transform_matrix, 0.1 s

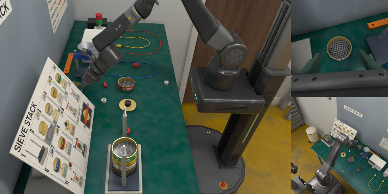R 710 23 867, 66 -13 -74, -19 -98 0, 97. Base. Camera 485 902 1602, -7 -73 -68, -100 3 6
matrix: 0.725 -0.186 0.663 0.710 -0.134 -0.982 -0.129 0.023 0.675 0.005 -0.738 0.867; gripper: 0.097
base: 0.000 0.000 0.000

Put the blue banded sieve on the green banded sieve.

matrix: 0.724 -0.186 0.664 0.711 -0.133 -0.983 -0.129 0.023 0.677 0.005 -0.736 0.866
